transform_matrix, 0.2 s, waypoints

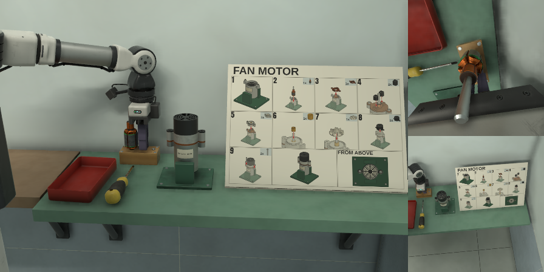R 803 -203 49, 0 0 -100, 100 -1 0, 8. Camera -285 -422 472, 94 5 -34, 6 -100 0
matrix: 0.011 1.000 -0.004 0.803 1.000 -0.011 0.002 -0.203 0.002 -0.004 -1.000 0.049; gripper: 0.008

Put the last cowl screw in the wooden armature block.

matrix: 0.011 1.000 -0.003 0.803 1.000 -0.011 0.001 -0.203 0.001 -0.003 -1.000 0.043; gripper: 0.007
